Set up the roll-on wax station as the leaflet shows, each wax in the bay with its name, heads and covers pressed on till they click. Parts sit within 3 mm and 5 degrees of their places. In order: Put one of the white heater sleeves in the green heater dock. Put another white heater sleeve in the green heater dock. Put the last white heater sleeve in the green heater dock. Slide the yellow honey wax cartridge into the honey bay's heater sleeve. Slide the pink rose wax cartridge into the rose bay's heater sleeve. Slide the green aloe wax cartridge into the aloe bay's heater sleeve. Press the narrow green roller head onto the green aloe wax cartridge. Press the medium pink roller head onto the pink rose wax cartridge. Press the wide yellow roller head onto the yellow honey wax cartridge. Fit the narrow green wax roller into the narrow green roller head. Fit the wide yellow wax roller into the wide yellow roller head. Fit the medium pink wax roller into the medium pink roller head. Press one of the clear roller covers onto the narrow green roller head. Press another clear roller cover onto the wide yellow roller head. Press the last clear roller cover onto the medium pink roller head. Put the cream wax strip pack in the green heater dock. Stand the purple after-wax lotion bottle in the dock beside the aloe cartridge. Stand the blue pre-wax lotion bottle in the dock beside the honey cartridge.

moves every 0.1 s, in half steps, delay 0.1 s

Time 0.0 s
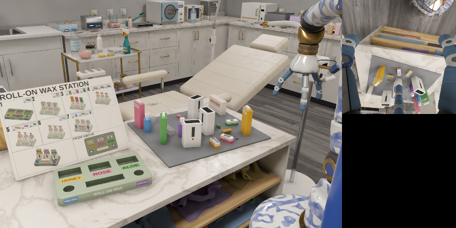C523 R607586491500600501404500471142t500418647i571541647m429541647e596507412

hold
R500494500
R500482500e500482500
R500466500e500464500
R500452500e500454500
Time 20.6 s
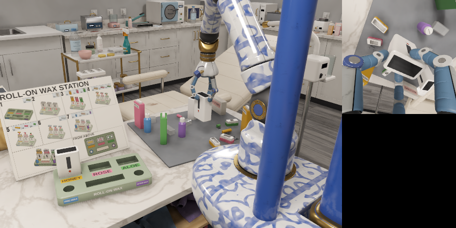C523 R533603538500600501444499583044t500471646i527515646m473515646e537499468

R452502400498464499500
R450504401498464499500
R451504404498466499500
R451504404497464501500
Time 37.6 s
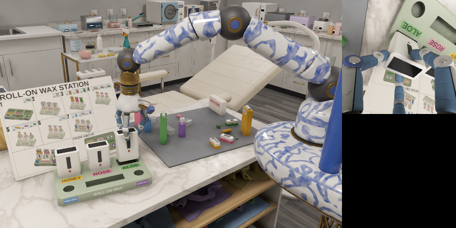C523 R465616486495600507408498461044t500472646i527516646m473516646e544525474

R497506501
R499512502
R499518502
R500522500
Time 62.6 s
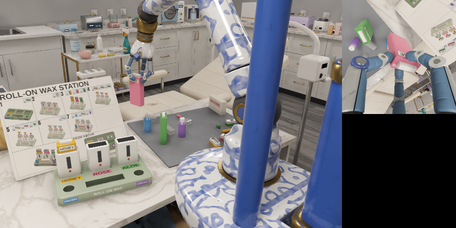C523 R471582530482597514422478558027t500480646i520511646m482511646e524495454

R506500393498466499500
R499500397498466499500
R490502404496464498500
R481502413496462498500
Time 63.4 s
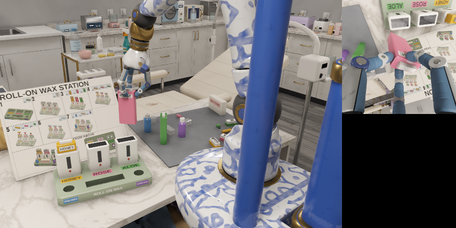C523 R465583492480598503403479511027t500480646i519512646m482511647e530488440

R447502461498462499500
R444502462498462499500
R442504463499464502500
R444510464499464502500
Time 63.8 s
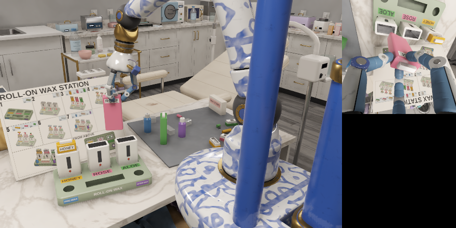C523 R453584484481598496403480484027t500480646i519512646m482511647e525490443

R449516467500466500500
R463526475500474500500
R477532483499484502500
R490522493499492502500
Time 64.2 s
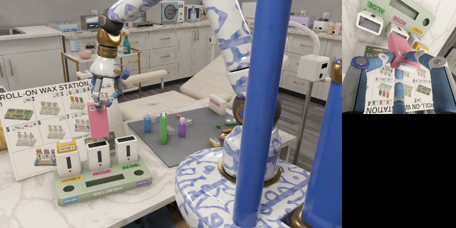C523 R444588478482598493408481465027t500480646i519512646m482511647e520493445

R496506498
Rm517493492
hold
R502500501
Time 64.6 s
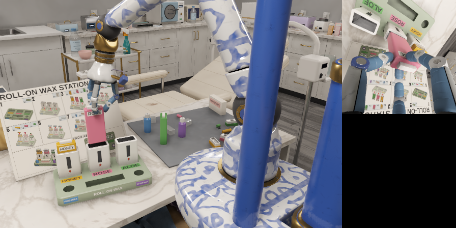C523 R443590477482598492410480462027t500480646i519512646m482511647e518494446

R503506503501502503500
R503510503502502505500
R502516501
R500518500
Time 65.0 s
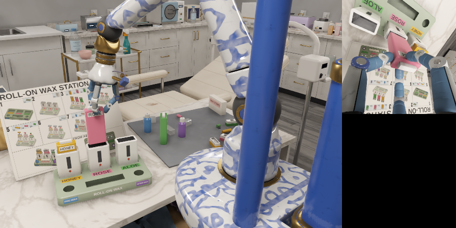C523 R443592477480598493410479462027t500480646i519512646m482511647e519494447

R500520500
R502518501
R503512499
hold
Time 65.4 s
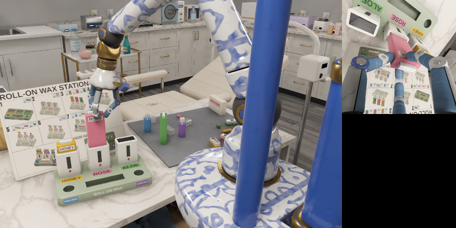C523 R443596477480598493410478462027t500480646i519512646m482511647e518495448

hold
hold
R500518500
R500538500
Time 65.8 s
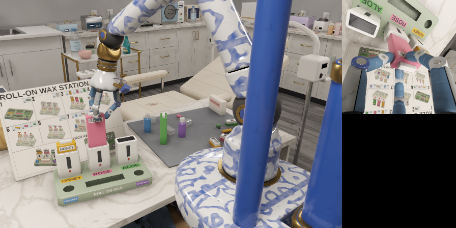C523 R443597477480598493410478462027t500480646i519512646m482511647e518495448

R498554499
R500560500e475520513
R500558500
R500550500
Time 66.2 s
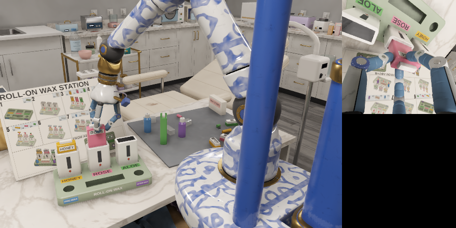C523 R443610477480598493410479462027t500480646i519512646m482511647e512500451

R503540499
R503532499t500509496i484494493m517493492
R500516500
hold
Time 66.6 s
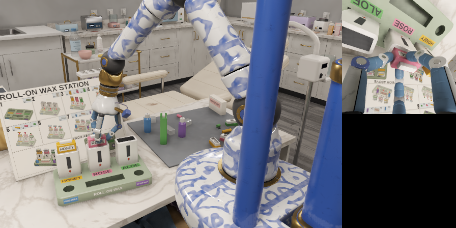C523 R443617477480598493410479462027t500480646i519512646m482511647e510502453

hold
R500502500t500507497i488495495m513495494
Rt500502499i496498498m505498498
Rt500499500i501500500m499500500
Rt500499500i501501500m499500500
Rt500498500i501501500m499501500
Rt500497500i501501500m498501500
Rt500493500i505503500m494503500
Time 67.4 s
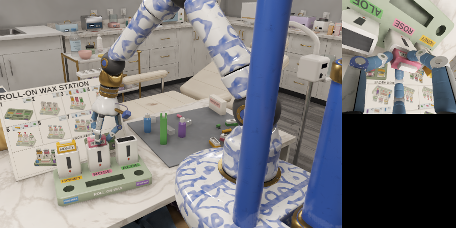C523 R443617477480598493410478462031t500478646i522513646m480512647e510502454

Rt500490500i508505500m491505499
Ri507503500m493504499
Ri503501500m496502500
R500494500
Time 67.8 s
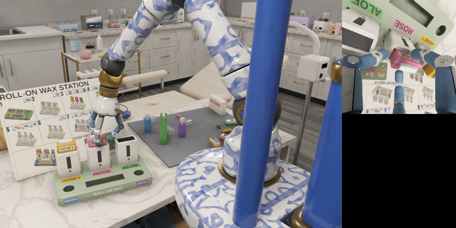C523 R443617477480598493410478462049t500468646i529517646m472516646e510502454

R504474502500504500500
R511454505500510500500
R525450509501520498500
R537462514500530496500
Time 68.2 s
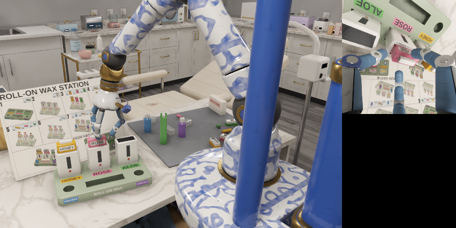C523 R445611478479598494408478467049t500468646i528517646m471517647e512500452

R543478517501536494500
R547490518501538494500
R545498518500538496500
R544500519500538496500
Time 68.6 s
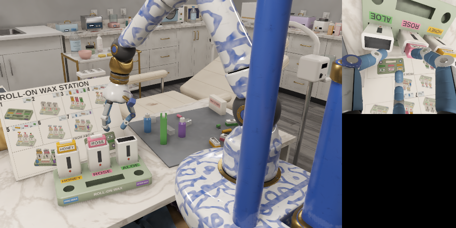C523 R454607481482598499402482492049t500468646i528517646m471517647e517495447

R544500519501536494500
R545500518501536494500
R545502518500536496500
R544500519500538496500
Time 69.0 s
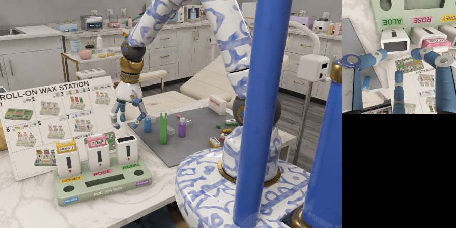C523 R463607485485599504403485519049t500468646i528517646m471517647e520493444

R543500521498538495500
R540500522498538495500
R539502526498536495500
R536500527500536496500
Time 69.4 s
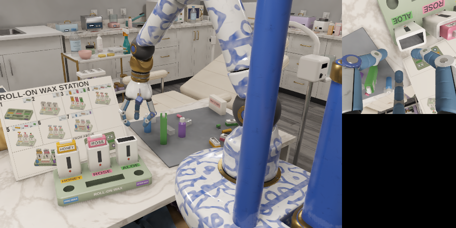C523 R472607490489599506411488545049t500468646i528517646m471517647e522492443

R532500532499536497500
R530500537497538497500
R527500543497538497500
R526502544497538497500
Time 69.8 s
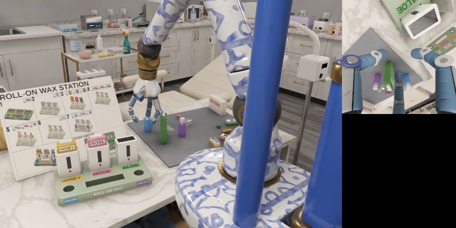C523 R479607497493600506427491567049t500468646i528517646m471517647e522492444

R523500547497536497500
R522500549497536497500
R519500550497536497500
R519502550497538497500
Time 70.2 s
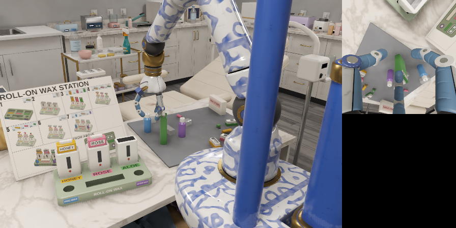C523 R484607507497600505447494585049t500468646i528517646m471517647e519495448

R521502551496538498500
R522502549498538499500
R522502549498536499500
R520504548498536499500
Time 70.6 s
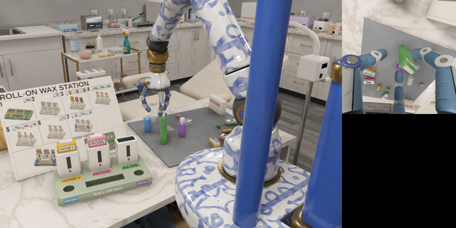C523 R489608518499600503473497596049t500468646i528517646m471517647e516499454

R519508550496536498500
R520516548496534498500
R515526535497526501500
R510532522499518502500e485522520
